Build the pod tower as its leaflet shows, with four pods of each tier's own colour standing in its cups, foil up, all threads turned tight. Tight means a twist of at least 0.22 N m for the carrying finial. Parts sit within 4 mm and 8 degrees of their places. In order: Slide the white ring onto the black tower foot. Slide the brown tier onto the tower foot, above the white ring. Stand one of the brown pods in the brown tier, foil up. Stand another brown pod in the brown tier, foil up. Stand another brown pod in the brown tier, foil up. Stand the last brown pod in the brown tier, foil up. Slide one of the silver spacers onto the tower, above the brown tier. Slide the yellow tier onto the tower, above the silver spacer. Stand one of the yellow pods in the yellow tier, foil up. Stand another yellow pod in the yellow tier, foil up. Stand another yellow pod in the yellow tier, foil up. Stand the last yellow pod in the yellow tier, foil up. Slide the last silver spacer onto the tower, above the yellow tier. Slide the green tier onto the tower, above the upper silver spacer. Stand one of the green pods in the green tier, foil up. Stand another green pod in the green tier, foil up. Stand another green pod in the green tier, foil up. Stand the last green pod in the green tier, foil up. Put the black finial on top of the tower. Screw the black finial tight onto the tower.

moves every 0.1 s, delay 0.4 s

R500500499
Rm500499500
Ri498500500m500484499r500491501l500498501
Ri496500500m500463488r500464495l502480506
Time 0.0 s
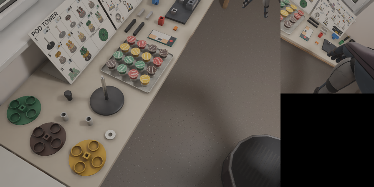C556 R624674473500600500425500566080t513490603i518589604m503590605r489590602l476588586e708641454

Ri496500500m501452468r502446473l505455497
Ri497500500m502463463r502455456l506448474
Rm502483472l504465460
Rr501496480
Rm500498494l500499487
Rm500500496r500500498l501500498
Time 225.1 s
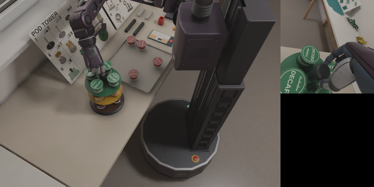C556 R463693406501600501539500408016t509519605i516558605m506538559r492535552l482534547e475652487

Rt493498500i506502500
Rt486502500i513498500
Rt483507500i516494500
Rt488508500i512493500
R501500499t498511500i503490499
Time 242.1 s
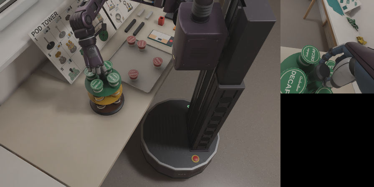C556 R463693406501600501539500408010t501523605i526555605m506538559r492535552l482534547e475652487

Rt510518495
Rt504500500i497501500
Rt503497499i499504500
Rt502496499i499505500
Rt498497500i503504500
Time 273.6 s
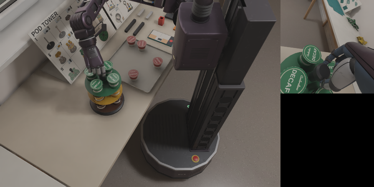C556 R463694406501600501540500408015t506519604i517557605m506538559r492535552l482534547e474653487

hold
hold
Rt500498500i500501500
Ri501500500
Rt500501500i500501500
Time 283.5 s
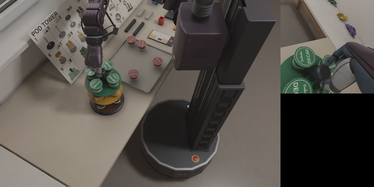C556 R463694406501600500498500400015t505519604i514556605m506538553r492535547l482535543e478644493

Rt503506499i500495499
Rt499498500i499501500
Rt500497500i499504500
Rt502493500i500506500m500500501r500500501l500500501
Rt506490500i500511500m500499504r500499503l500498502
Rt506493501i499508500m500498506r500497504l501497503
Rt505498501i499504500m500499506r500499505l500499503
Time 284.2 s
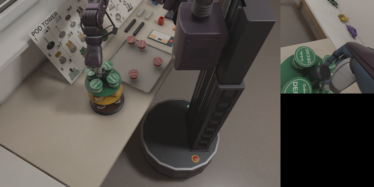C556 R463694406501600500499500400017t505518604i514558606m506538553r492536547l482535543e478644493

Rm499500505r500499503l500500502
Rt502502500m499501504r500500502l500500502
Rr500500502
hold
Rr500500502l501499502
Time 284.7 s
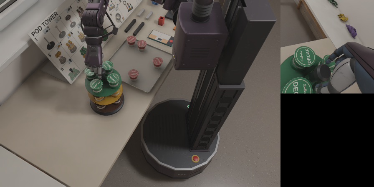C556 R463694406501600500498500400030t510509604i513568606m506536558r492534551l482533546e478644493

Rr500500502l500500501
Rl500500501
Rt500498500i499503500l500500501
R503491500t500494500i499506500
R505479501
R514469507i500503500
R524466513
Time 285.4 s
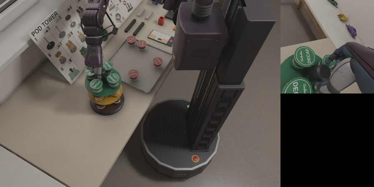C556 R463694406501600500498500400029t512511604i513568606m505537562r492534555l482533549e478644493

R534469519e518478523
R540474522e521479526
R542479524e523483528
R541482523e522488527
R536485520e520491522
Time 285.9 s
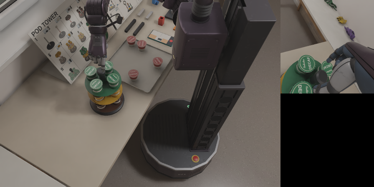C556 R469682410501600500498500400037t512505604i512573606m505537562r492534555l482532550e481639497

R528488515e516493517
R517493508
R507497503
hold
hold
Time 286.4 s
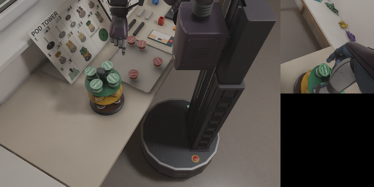C556 R488673421501600500498500400037t512505604i512573606m505537562r492534555l482532550e492631510

hold
hold
hold
hold
hold
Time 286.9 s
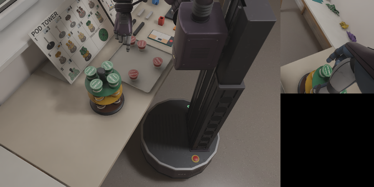C556 R491671423501600500498500400037t512505604i512573606m505537562r492534555l482532550e494630512

hold
hold
hold
hold
hold
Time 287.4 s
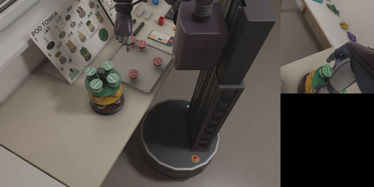C556 R491671423501600500498500400037t512505604i512573606m505537562r492534555l482532550e494630512

hold
hold
hold
hold
hold
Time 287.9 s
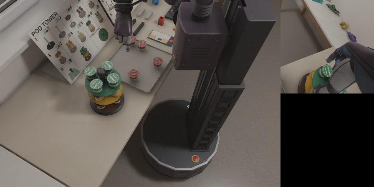C556 R491671423501600500498500400037t512505604i512573606m505537562r492534555l482532550e494630512

done
